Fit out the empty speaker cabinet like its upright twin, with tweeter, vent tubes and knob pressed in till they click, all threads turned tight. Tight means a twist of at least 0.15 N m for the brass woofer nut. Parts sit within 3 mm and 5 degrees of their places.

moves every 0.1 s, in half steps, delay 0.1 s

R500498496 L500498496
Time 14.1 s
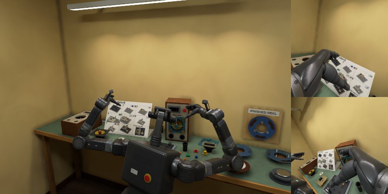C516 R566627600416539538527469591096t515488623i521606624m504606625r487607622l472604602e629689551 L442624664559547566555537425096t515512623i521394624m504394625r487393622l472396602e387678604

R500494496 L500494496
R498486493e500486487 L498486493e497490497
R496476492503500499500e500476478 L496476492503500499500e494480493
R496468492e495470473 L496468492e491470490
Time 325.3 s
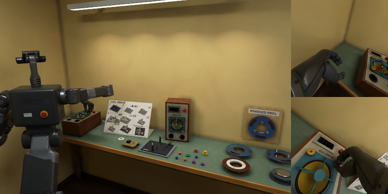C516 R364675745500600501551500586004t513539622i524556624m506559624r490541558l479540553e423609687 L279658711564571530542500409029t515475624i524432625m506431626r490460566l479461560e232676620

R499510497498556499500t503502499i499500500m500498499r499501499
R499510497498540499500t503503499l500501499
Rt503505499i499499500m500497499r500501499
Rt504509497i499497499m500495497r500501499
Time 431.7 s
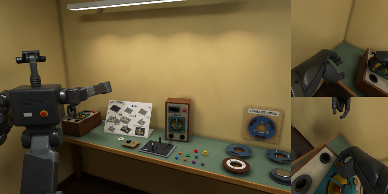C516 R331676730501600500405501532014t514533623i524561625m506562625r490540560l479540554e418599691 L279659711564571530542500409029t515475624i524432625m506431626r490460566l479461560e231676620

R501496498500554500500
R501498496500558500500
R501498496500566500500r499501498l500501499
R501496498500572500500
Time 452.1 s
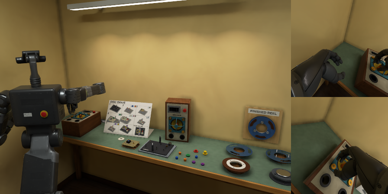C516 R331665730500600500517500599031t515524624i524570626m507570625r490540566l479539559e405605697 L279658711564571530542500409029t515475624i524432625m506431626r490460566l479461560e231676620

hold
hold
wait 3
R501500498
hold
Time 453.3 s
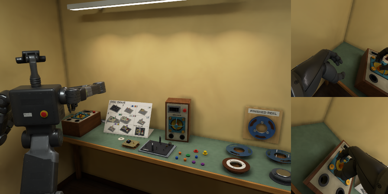C516 R332663730498600501519499598032t515523624i524570626m507571625r490540566l479539559e407605696 L279658711564571530542500409029t515475624i524432625m506431626r490460566l479461560e231676620

R583468473510510531500t500498500e616496428
R587466473511510534500t500496500i500504500m500504500e619500410
R588468471511512534500t500498500i500502500m500502500e616506394
R585468472511512534500t500495500i500505500m500505500e604498383
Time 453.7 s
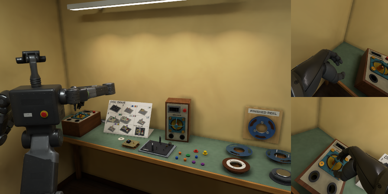C516 R347657726477597509526498597039t515520624i524574626m507574625r490540566l479539559e430605682 L279659711564571530542500409029t515475624i524432625m506431626r490460566l479461560e231676620

R585468472511510534500t500498500i500502500m500502500
R586470470511510534500t500495500i500505500m500505500
R585470472511512534500t501498500i500502500m500501500
R583470473511512534500t501494500i500505500m500505500
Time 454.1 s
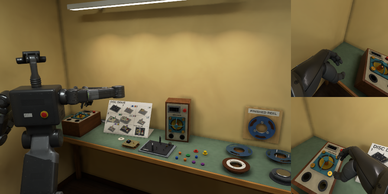C516 R367650719452586520535498594049t514515624i524579626m507579625r490540566l479539559e453604647 L279658711564571530542500409029t515475624i524432625m506431626r490460566l479461560e231676621

R577472476510510531500t500498500i500502500m500502500
R560478482508508524500t500495500i500504500m500505500
R541484488504506517500t500497500
R519492494503502510500
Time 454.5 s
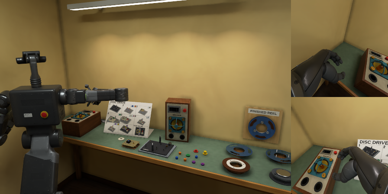C516 R381644715438572529542499591057t515511624i524583626m507583625r490540566l479539559e458601623 L280658711564571530542500409029t515475624i524432625m506431626r490460566l479461560e231676621

hold
R499500504
hold
hold
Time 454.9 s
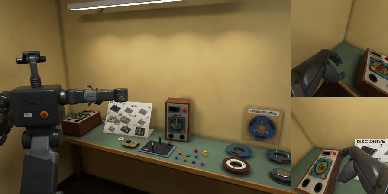C516 R383644714436570530542500591060t515509624i524584626m507585625r490540566l479539559e458601621 L280658711564571530542500409029t515475624i524432625m506431626r490460566l479461560e231676621

hold
hold
hold
hold
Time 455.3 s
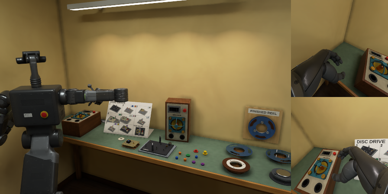C516 R383644715436570530542500591060t515509624i524584626m507585625r490540566l479539559e458601621 L280658711564571530542500409029t515475624i524432625m506431626r490460566l479461560e231676621

hold
hold
hold
hold
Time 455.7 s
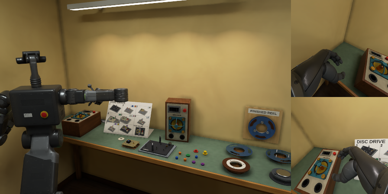C516 R383644715436570530542500591060t515509624i524584626m507585625r490540566l479539559e458601621 L280658711564571530542500409029t515475624i524432625m506431626r490460566l479461560e231676621

done
